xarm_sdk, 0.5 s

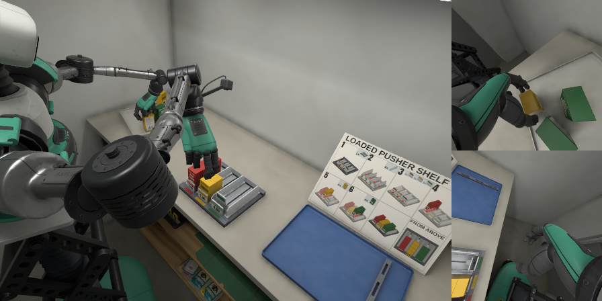R 404 -219 334, 5 16 -99, -5 -99 -16, 51, tips 15 14 124, 24 80 126, 6 80 125, -10 40 66, -22 39 60. L 418 512 95, 14 22 -96, 98 13 17, 64, tips 15 -7 124, 24 -86 126, 6 -86 125, -10 -40 66, -22 -39 60. Base. Camera 185 -695 772, 41 69 -60, 88 -47 6
right.set_servo_cartesian([404.2, -219.4, 333.6, -170.7, -2.3, -3.5])
right.set_gripper_position(454)
right.move_thumb(15.0, 13.6, 124.4)
right.move_index(23.6, 79.9, 125.5)
right.move_middle(6.1, 79.8, 125.3)
right.move_ring(-9.7, 40.1, 65.7)
right.move_little(-21.5, 39.1, 59.8)
left.set_servo_cartesian([418.4, 512.2, 95.4, 169.9, -11.6, 99.6])
left.set_gripper_position(565)
left.move_thumb(14.9, -7.4, 124.5)
left.move_index(24.1, -86.4, 125.7)
left.move_middle(6.2, -86.1, 124.9)
left.move_ring(-10.3, -39.9, 66.0)
left.move_little(-21.7, -38.8, 59.5)
base.move(0.0, 0.0, 0.0)

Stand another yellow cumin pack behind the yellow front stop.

right.set_servo_cartesian([404.3, -219.5, 333.6, -170.7, -2.3, -3.5])
right.set_gripper_position(452)
right.move_thumb(15.0, 13.2, 124.4)
right.move_index(23.6, 80.4, 125.5)
right.move_middle(6.1, 80.4, 125.3)
right.move_ring(-9.7, 40.1, 65.5)
right.move_little(-21.2, 39.2, 59.3)
left.set_servo_cartesian([419.1, 512.4, 87.8, 169.8, -11.6, 99.6])
left.set_gripper_position(555)
left.move_thumb(14.9, -9.9, 124.5)
left.move_index(24.1, -84.5, 125.7)
left.move_middle(6.2, -83.7, 125.0)
left.move_ring(-10.4, -39.9, 66.0)
left.move_little(-21.3, -38.9, 59.5)
base.move(-0.1, -0.1, 0.0)
